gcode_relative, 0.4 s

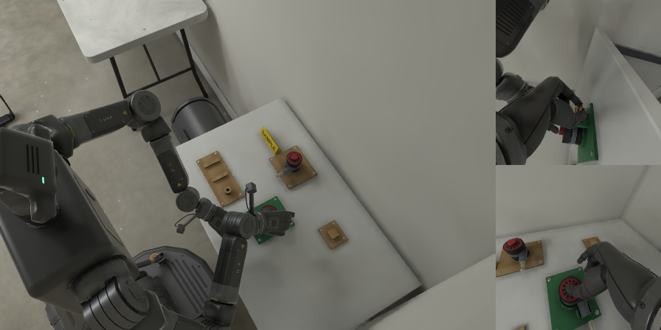R 492 -147 92, 36 38 -85, 71 -70 -2, 34, tips 15 13 124, 15 80 125, 6 44 74, -10 40 66, -21 39 59. L 373 -133 46, 61 -34 -72, 12 93 -34, 1, tips 15 -33 124, 16 -53 126, 6 -45 63, -10 -43 56, -22 -42 51. Base. Camera 150 -488 1303, 27 39 -88, 81 -59 -2

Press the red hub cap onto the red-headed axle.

T1 G91 G1 X2.2 Y1.9 Z0.6 A0.0 B0.0 C0.0 S18.8
T1 M100 (thumb) -1.5 1.3 0.0
T2 G91 G1 X4.2 Y1.4 Z0.8 A0.2 B-0.8 C4.4 S0.0
